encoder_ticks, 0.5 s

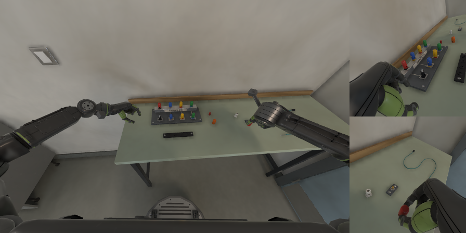R joints 57 69 -67 117 35 -92 126, 480 -392 110, 32 9 -94, 28 -96 0, 8, tips 15 30 124, 16 60 126, 6 45 65, -10 42 58, -22 41 53. L joints 57 62 -71 91 121 -36 -33, 520 219 93, 0 -45 -89, -77 57 -29, 22, tips 15 -21 124, 15 -73 125, 6 -44 74, -10 -40 66, -21 -39 60. Torso joints 473. Base. Camera 102 1 579, 66 1 -75, 1 -100 0
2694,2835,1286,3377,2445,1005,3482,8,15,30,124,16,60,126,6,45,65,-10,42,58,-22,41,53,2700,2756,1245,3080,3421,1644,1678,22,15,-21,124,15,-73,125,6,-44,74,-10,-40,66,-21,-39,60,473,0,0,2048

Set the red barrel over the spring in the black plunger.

2726,2800,1251,3411,2440,1115,3345,0,16,37,123,17,53,123,6,45,65,-10,42,58,-21,41,52,2701,2756,1245,3080,3421,1643,1678,22,15,-21,124,15,-73,125,6,-44,74,-10,-41,65,-21,-39,60,473,0,0,2048
